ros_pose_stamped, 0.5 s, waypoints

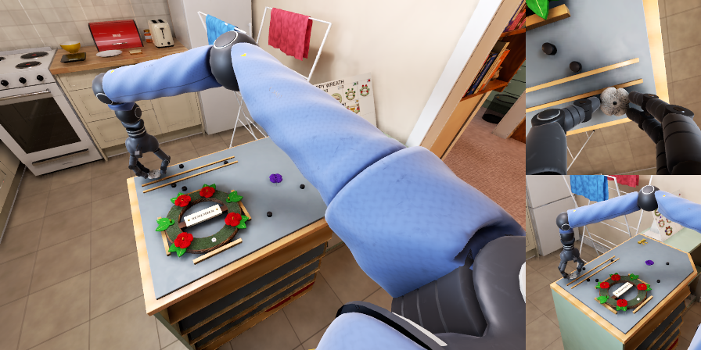R 962 15 58, 1 0 -100, 32 95 0, 45, tips 0 -34 177, 15 34 178, -15 33 178. Base. Camera 133 -41 682, 64 -35 -68, -48 -88 0
pose: {position: {x: 0.9616, y: 0.0150, z: 0.0581}, orientation: {x: 0.164, y: 0.987, z: -0.001, w: 0.003}}
gripper: {position: 0.0451}
thumb: {thumb_x: 0.0000, thumb_y: -0.0339, thumb_z: 0.1766}
index: {index_x: 0.0152, index_y: 0.0340, index_z: 0.1779}
middle: {middle_x: -0.0152, middle_y: 0.0334, middle_z: 0.1777}
base: {forward: 0.0000, left: 0.0000, turn_left: 0.000}

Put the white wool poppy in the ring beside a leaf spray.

pose: {position: {x: 0.8618, y: -0.0754, z: 0.0841}, orientation: {x: 0.252, y: 0.968, z: 0.000, w: 0.003}}
gripper: {position: 0.0305}
thumb: {thumb_x: 0.0000, thumb_y: -0.0232, thumb_z: 0.1742}
index: {index_x: 0.0152, index_y: 0.0268, index_z: 0.1757}
middle: {middle_x: -0.0152, middle_y: 0.0258, middle_z: 0.1759}
base: {forward: 0.0001, left: 0.0001, turn_left: 0.001}
